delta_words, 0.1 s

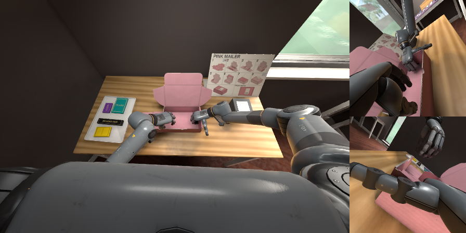R 140 741 355, -23 97 -1, -97 -23 -2, 13, tips 123 4 47, 23 32 98, 6 35 93, -12 34 92. L -39 625 290, 8 98 16, -86 15 -48, 34, tips 17 -21 123, 26 -72 125, 6 -72 124, -15 -73 121. Base. Head 3 61. Camera 1542, 0 88 48, 100 0 0

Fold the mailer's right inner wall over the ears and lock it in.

R right 8 down 18 near 1 tipnear 1 cw 1 close 3t500500500i500494493m500501501r500494490 L right 24 up 4 near 44 tipnear 2 ccw 11 tipright 5 open 1t500500500i500500500m500500500r500500500
